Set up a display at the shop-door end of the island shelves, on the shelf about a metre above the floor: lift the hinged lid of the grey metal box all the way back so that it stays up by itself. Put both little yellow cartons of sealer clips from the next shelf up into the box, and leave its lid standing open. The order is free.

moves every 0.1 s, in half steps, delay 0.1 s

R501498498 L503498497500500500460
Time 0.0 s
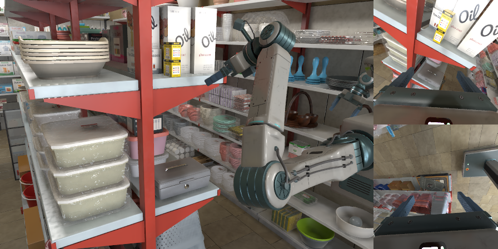C517 R703595615457590506542526413110e804544564 L525527472441550564560474576110e542573387

L502506505498498499460
L500520515496492498460
L497544533492486499500
L496568550490480498460
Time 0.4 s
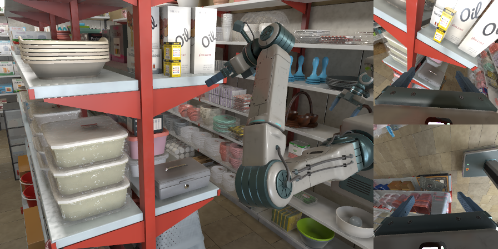C517 R703595615457590506542526413110e803543564 L524529473440551562558475577093e543573386

R503498499 L495588563486474496460
L493604569486472496466
L492612564484472496500
L494616560486472496500
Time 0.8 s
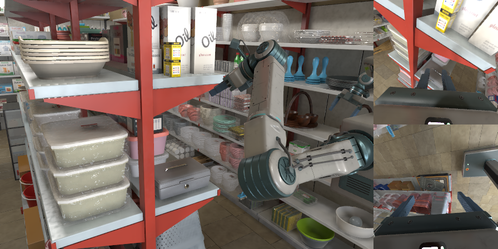C517 R703595616457590506542526413110e803543564 L522546485433557547544480587030e545566386

L492620555487474495500
L493624552487474495500
L493626547487476495500
L492628544489478495500
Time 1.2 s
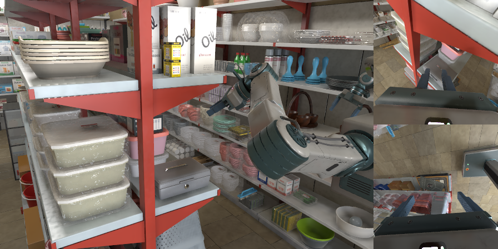C517 R703595615457590506542526413110e804544564 L521566494428562532530486594030e549548388

L493630538489478495500
L493632532492480494500
L495634526492482494500
L496636520492482494500
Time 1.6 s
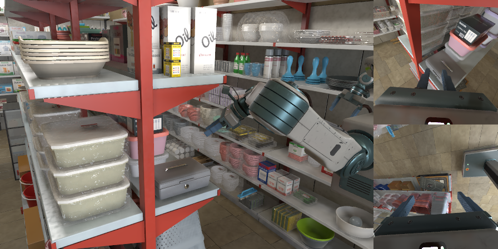C517 R703595616457590506542526413110e804544564 L519588500427565519518491598030e549531402

L499636513491484496500
L503638508491484496500
L509634504491486496500
L513632499493488497500
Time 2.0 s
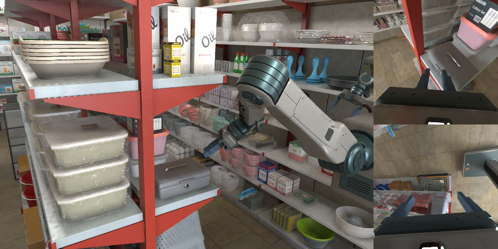C517 R703595615457590506542526413110e804544564 L519610502427567509509496600030e544521425

L515616495493490497500
L514594493494492498500
L512564492
L508536492
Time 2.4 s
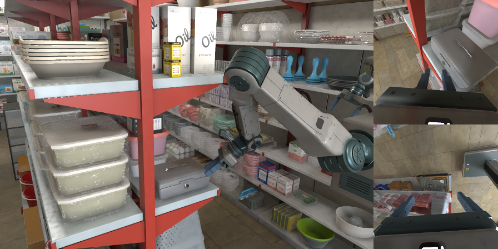C517 R703595616457590506542526413110e804544564 L521627502427568503503500600030e541520446

hold
hold
hold
hold
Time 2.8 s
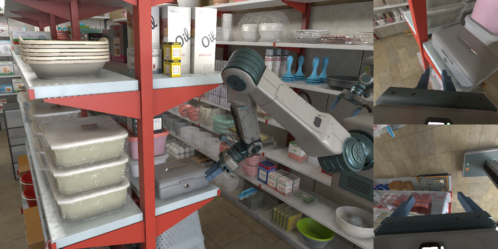C517 R703595615457590506542526413110e804544564 L522629501427568503503500600030e540520448

hold
hold
hold
L502496494
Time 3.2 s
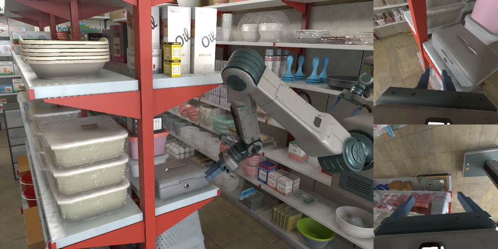C517 R703595616457590506542526413110e804544564 L521629502427568502503500600030e540520448

hold
hold
hold
L499498497
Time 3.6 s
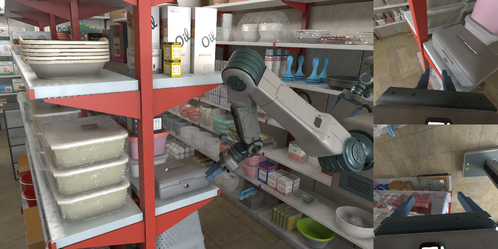C517 R703595615457590506542526413110e804544564 L522629501427568503503500600030e540521448

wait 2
L487512499500502511500
L476526501501504522500
L462542503503508534500
L455550505504510541500
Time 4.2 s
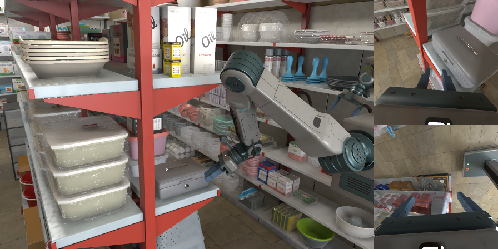C517 R704595615457590506542526413110e804544564 L519632501423563503504500600030e537525454

L449554507504512543500
L451552508504512543500
L458544513504512536500
L464532518504508528500
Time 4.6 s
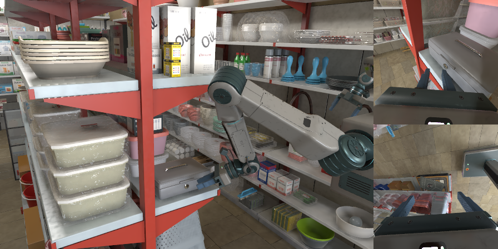C517 R703595616457590506542526413110e804544564 L511640503410543509510500599030e530539468

L470518524501506518500
L477508529
L484502523
L490500513
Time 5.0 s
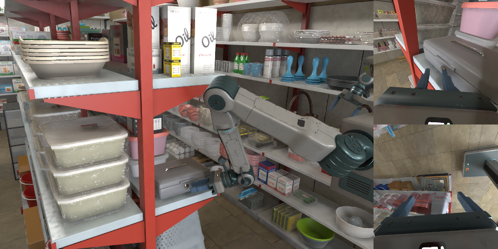C517 R703595615457590506542526413110e804544564 L506644507407534513514501599030e530542478

hold
hold
hold
hold
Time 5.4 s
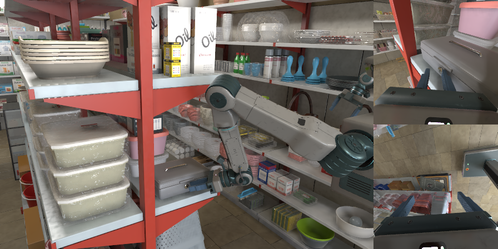C517 R704595615457590506542526413110e804544564 L506644508407534513514501599030e531542479

L497486501503500499500
L497472503
L494452504
L494436504501502498500
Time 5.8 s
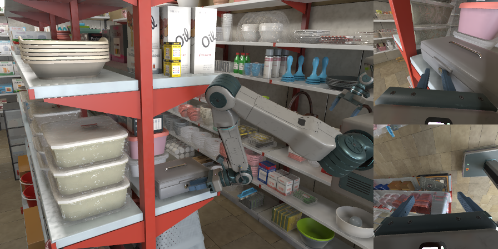C517 R703595616457590506542526413110e804544564 L505642509407534513514500599030e531539476

L492422509501506498500
L489412515500510496500
L482408523500514496500
L479410530500516494500
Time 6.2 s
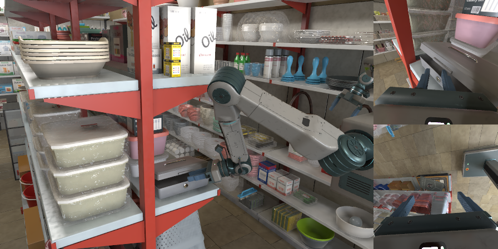C517 R703595615457590506542526413110e804544564 L504630511408536516517500599029e532531458

L473414538500516494500
L468418545499518493500
L465422552498518495500
L461428555498518495500
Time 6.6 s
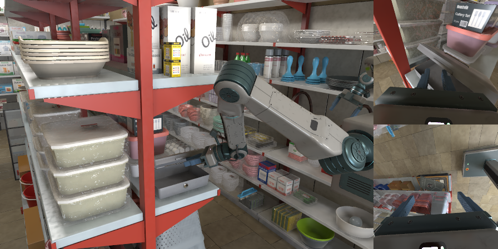C517 R703594615457590506542526413110e804544564 L499617517412540524526500597030e536526444

L459436561499516493500
L458442565499516493500
L458450565499516493500
L460460563498516495500
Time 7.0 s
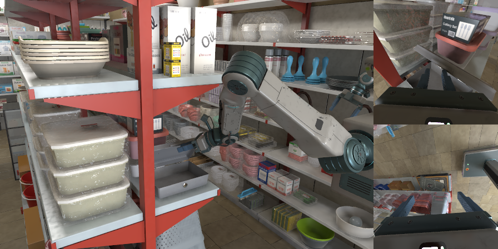C517 R704595615457590506542526413110e804544564 L493606527416544531535500594029e541519444

L462470558498514495500
L467478553500512496500
L469486548500512496500
L472490545500512496500
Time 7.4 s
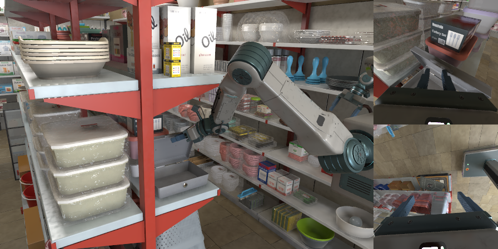C517 R704595615457590506542526413110e804544564 L486602536420547537542499591030e544515450

L476492537499510497500
L481494525497510497500
L497504497493516491500
L515514469491522485500
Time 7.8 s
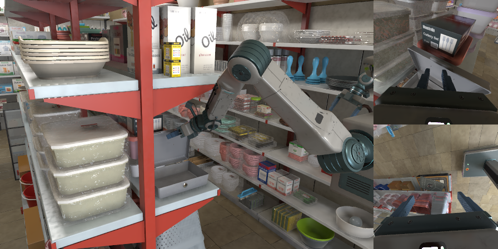C517 R703595616457590506542526413110e804544564 L483601542423549541546500589030e545515453

L530526450487530479500
L540538441485536479500
L546548443485540479500
L551558450484540480500
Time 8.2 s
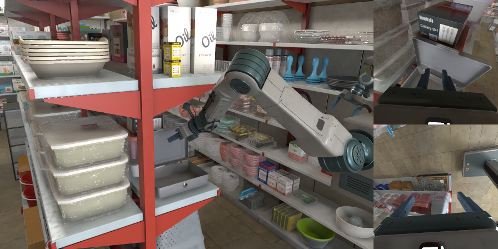C517 R704595615457590506542526413110e804545564 L487606535436560549561500579030e538527430

L551560461485538483500
L549554471486534487500
L536538481491526492500
L523520488
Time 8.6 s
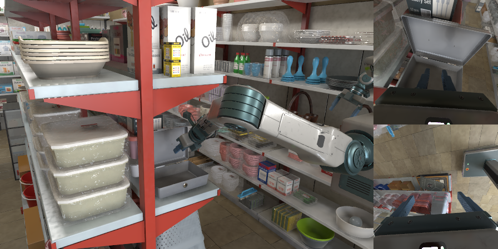C517 R703594615457590506542526413110e804544564 L494614529452568554574499567030e534542417

hold
L506500496
hold
hold
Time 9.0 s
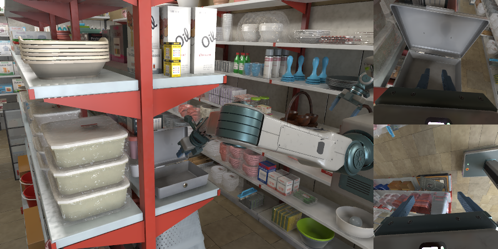C517 R703595615457590506542526413110e804544564 L497617528457571556579499562030e533549412

hold
L500516494490502493500
L500534489481504488500
L498552484472508479500
L498560484466508477500
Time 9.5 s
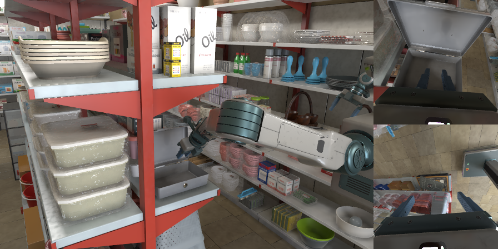C517 R703594615457590506542526413110e804544564 L497620527459574553579500561030e533546415

L499564482465508474500
L499566482463508476500
L501570481463508474500
L501572481464508476500
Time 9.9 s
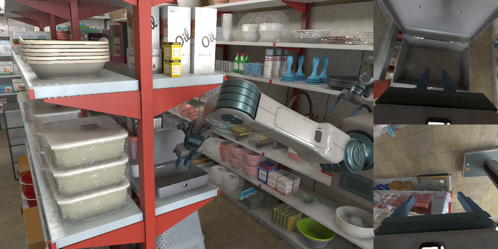C517 R703595615457590506542526413110e804544564 L496632525474589537582500557030e533534432

L506574481470506479500
L508570482475504483500
L513554475483502489500
L517534470490500493500
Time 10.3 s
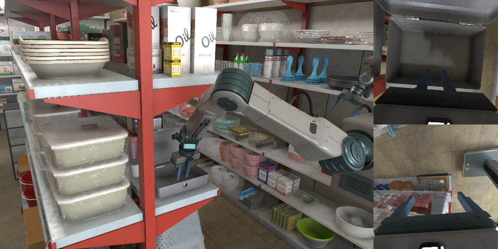C517 R703595616457590506542526413110e804544564 L496644522486597522584500554030e531533446

L522516464
L525504461
L525500461
L525500461
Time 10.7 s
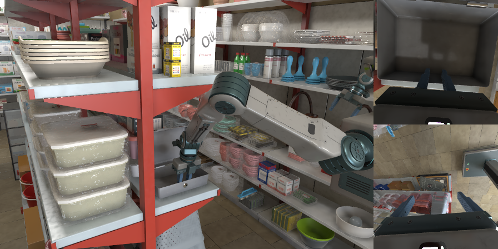C517 R703595615457590506542526413110e804544564 L500647517488597519584500554030e530537438

L524500463
L523498466
L515498476
hold
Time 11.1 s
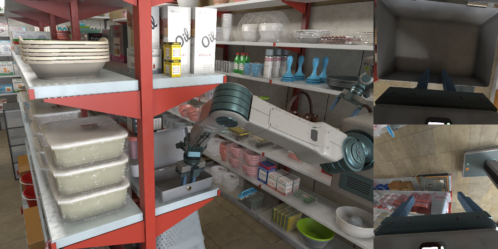C517 R703595615457590506542526413110e804544564 L503647511488597519584500554030e530543427

hold
hold
L503498497
hold
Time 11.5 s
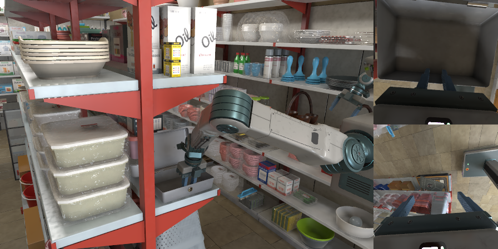C517 R703595616457590506542526413110e804544564 L504647511488597519584500554030e530544427

L503488497502500501500
L501468498504500502500
L502442501507500505532
L507416503512498507500
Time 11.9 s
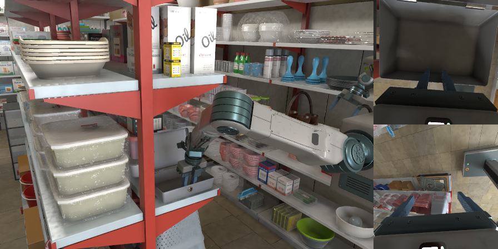C517 R703595615457590506542526413110e804544564 L504645511487597520584500554030e530544425

L524398504514498508500
L546390504517496511500
L566386502517494511500
L580386501519494512500
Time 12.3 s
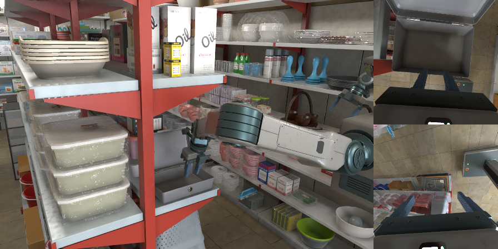C517 R703595615457590506542526413110e804544564 L508629512482595527583500555051e532549413

L581382497521494513500
L581380493520494515500
L576376491522494516500
L571374487522496516500
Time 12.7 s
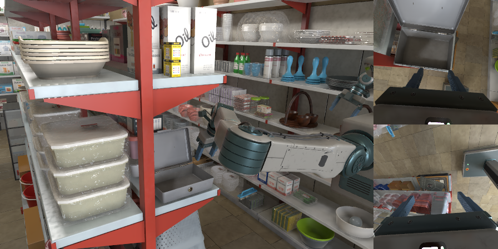C517 R703595615457590506542526413110e804544564 L521610512474589536581500558062e534560402

L562370483522496516500
L552366481522498516500
L540362478522498516500
L528358475523500516500
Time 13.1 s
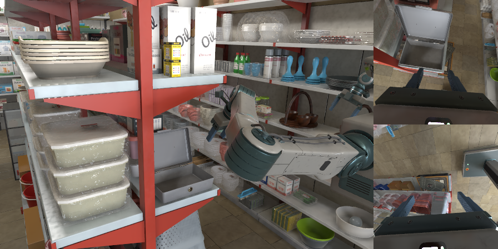C517 R703595615457590506542526413110e804544564 L530589510465582546580500560062e538560396

L512356472523500516500
L494354474523502516500
L477356473522502516500
L461360475520502515500
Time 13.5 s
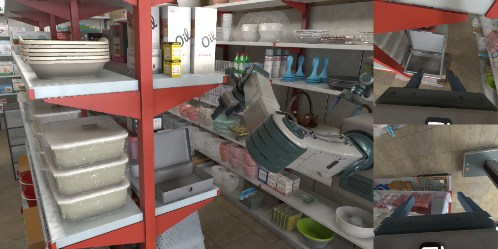C517 R704595615457590506542526413110e804544564 L532566506458572556580500560062e547551389

L450362475521502513500
L441366475519504512500
L434368476519504512500
L428372476519504512500
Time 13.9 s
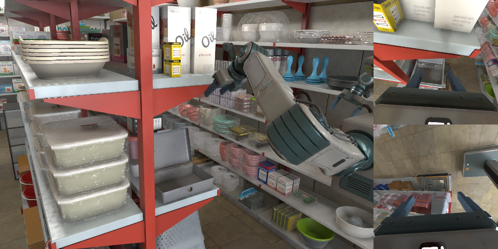C517 R703595615457590506542526413110e803544564 L522542501454561565581500558062e558542383

L423374476519504512500
L420378475519504512500
L420380475518502514500
L420382475516502513500
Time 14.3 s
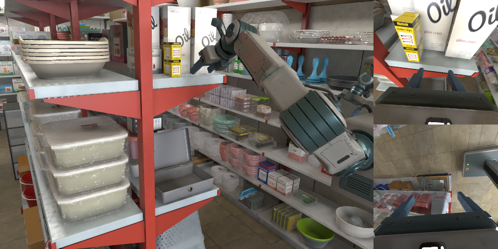C517 R703595615457590506542526413110e804544564 L511524498453553570583499556062e562537383

L428392476515502511500
L441410480513502510500
L461436485510500507500
L476462490507500505500
